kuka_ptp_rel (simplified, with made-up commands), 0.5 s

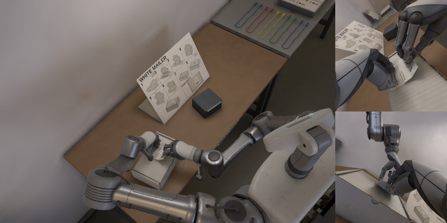R joints 34 18 -80 106 -45 -68 85, 528 125 113, 65 28 -71, 65 28 71, 0, tips 18 45 134, 25 57 135, 7 56 135, -11 47 60. L joints 91 57 -128 99 -7 11 89, 598 153 91, 0 0 -100, -34 94 0, 27, tips 15 -29 134, 25 -72 136, 7 -72 136, -11 -44 71. Torso joints 754. Base. Camera -1 481 1376, 46 -33 -82, -66 -74 -7

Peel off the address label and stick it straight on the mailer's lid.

R: PTP_REL {A1 0.33, A2 -0.01, A3 0.35, A4 -0.13, A5 0.61, A6 0.21, A7 -0.16}
R: SET_thumb({thumb_x 4.0, thumb_y -19.1, thumb_z 8.0})
R: SET_index({index_x 1.3, index_y 10.1, index_z 4.0})
R: SET_middle({middle_x 0.8, middle_y 7.7, middle_z 4.0})
L: PTP_REL {A1 -1.43, A2 -0.70, A3 0.67, A4 -1.26, A5 0.23, A6 0.11, A7 -0.65}
